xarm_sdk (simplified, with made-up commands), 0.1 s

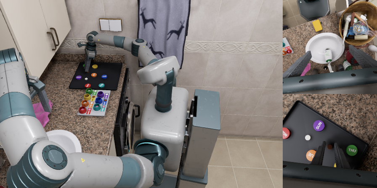R 704 -607 921, 29 18 -94, 54 -84 0, 29. L 476 216 1300, 0 0 -100, 0 100 0, 128. Base. Camera -9 654 1918, 17 -72 -67, -98 -22 -1
right.set_servo_cartesian([704.5, -606.9, 921.0, 179.9, -19.9, 32.8])
right.set_gripper_position(191)
left.set_servo_cartesian([475.7, 216.4, 1300.4, 180.0, -0.1, -179.9])
left.set_gripper_position(850)
base.move(0.0, 0.0, 0.0)

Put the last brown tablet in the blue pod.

right.set_servo_cartesian([704.8, -607.4, 902.3, 180.0, -19.9, 32.8])
left.set_servo_cartesian([475.9, 216.2, 1300.3, 180.0, -0.1, -179.9])
base.move(0.1, 0.1, 0.0)
